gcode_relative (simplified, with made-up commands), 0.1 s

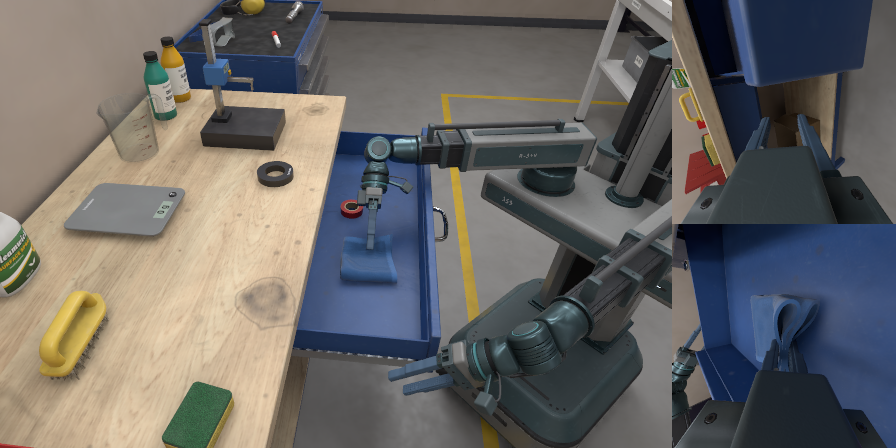R 558 -314 778, 52 52 -68, -48 -48 -73, 13. L 771 13 802, 57 -58 -58, -41 41 -81, 40. Camera 1151 303 1568, -47 -60 -65, -78 62 0

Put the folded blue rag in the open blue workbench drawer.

T1 G91 G1 X0.6 Y0.9 Z1.3 A0.3 B-0.1 C0.1 S18.8
